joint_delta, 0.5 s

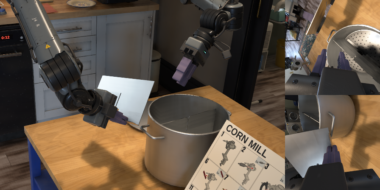R joints 22 47 -43 55 -67 26 61, 398 -319 218, 7 78 -62, 21 -62 -76, 1. L joints 23 -5 -25 70 -71 -47 -73, 443 -125 310, -1 -63 -77, -16 77 -62, 31. Torso joints 752. Base. Camera 1124 -1005 805, -61 65 -45, 70 71 6

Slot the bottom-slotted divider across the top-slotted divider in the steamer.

R364466672579584433775499 L564475414467503527308500 B500500500
